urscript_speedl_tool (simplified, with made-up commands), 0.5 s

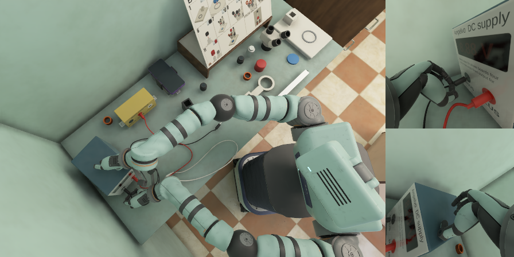R -274 784 75, -28 96 -1, -96 -28 -4, 25, tips 14 15 91, 13 71 93, 5 36 63. L -232 902 -23, -57 80 20, 63 26 74, 0, tips 15 -32 90, 16 -45 93, 6 -38 53. Base. Camera 940, 1 96 26, 100 -1 0

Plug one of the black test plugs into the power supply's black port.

right: speedl(in_tool([0.005, 0.001, 0.000, 0.00, 0.00, 0.00]), a=5)
right: rq_move(121)
right: set_thumb([0.000, -0.014, -0.002])
right: set_index([0.000, 0.000, 0.000])
right: set_middle([0.000, 0.000, 0.000])
left: speedl(in_tool([0.007, 0.001, 0.006, 0.00, 0.00, 0.00]), a=5)
left: rq_move(255)
left: set_thumb([0.000, -0.004, -0.001])
left: set_index([0.000, 0.002, -0.002])
left: set_middle([0.000, 0.000, 0.000])
set_base([0.000, 0.000, 0.000])
